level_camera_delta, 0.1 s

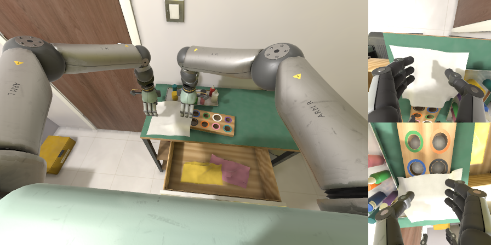R 22 588 479, -1 100 0, -16 0 -99, 64, tips 0 -42 145, 23 40 147, 0 40 147, -23 40 147. L -168 602 499, 1 100 -1, 11 1 99, 65, tips 0 42 145, 23 -40 146, 0 -40 147, -23 -40 147. Base. Head 5 56. Camera 1491, 0 83 56, 100 0 0

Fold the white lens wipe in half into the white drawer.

R500502500500500500501t500500500i500500500m500500500r500500500 L500503500500500500501t500500500i500500500m500500500r500500500 B500500500
